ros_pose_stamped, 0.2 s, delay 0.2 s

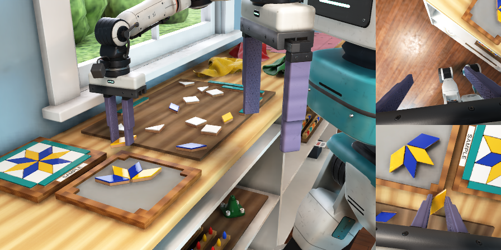R 525 -264 53, 0 0 -100, 79 -61 0, 30. L 340 180 252, 0 0 -100, 0 -100 0, 128. Base. Camera 571 701 485, -20 -90 -39, -97 22 -2
right_pose: {position: {x: 0.5251, y: -0.2643, z: 0.0529}, orientation: {x: 0.897, y: 0.443, z: 0.000, w: 0.001}}
right_gripper: {position: 0.0301}
left_pose: {position: {x: 0.3397, y: 0.1798, z: 0.2516}, orientation: {x: -1.000, y: 0.000, z: 0.000, w: 0.000}}
left_gripper: {position: 0.1280}
base: {forward: 0.0000, left: 0.0000, turn_left: 0.000}

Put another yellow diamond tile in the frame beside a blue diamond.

right_pose: {position: {x: 0.5468, y: -0.1647, z: 0.0534}, orientation: {x: 0.907, y: 0.420, z: -0.002, w: 0.000}}
right_gripper: {position: 0.0242}
left_pose: {position: {x: 0.3401, y: 0.1797, z: 0.2516}, orientation: {x: -1.000, y: 0.000, z: 0.000, w: 0.000}}
